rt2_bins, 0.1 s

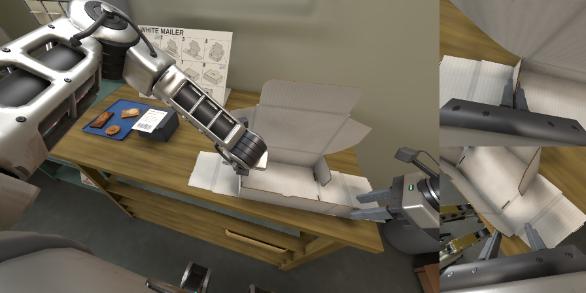R 373 -258 54, 8 44 -89, 89 -44 -14, 50. L 440 43 28, 50 4 -86, 8 -100 0, 3. Base. Head 17 48. Camera 114 23 456, 64 19 -74, 29 -96 0

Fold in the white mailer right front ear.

0 137 131 128 129 126 114 140 128 128 128 128 128 128 255 128 128 128 128 128
